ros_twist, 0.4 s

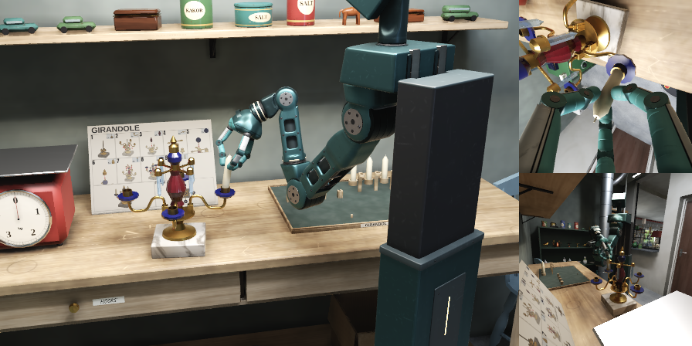R 463 137 248, 3 51 -86, -79 -51 -34, 17, tips 0 -16 152, 15 9 152, -15 9 152. Base. Camera -774 999 761, 74 -58 -34, -62 -78 -1

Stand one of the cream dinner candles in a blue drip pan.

twist: {linear: {x: 0.007, y: 0.010, z: -0.021}, angular: {x: -0.03, y: 0.02, z: 0.00}}
gripper: {position: 0.002}
thumb: {thumb_x: 0.000, thumb_y: 0.000, thumb_z: 0.000}
index: {index_x: 0.000, index_y: 0.000, index_z: 0.000}
middle: {middle_x: 0.000, middle_y: 0.000, middle_z: 0.000}
cmd_vel: {linear: {x: 0.000, y: 0.000}, angular: {z: 0.000}}
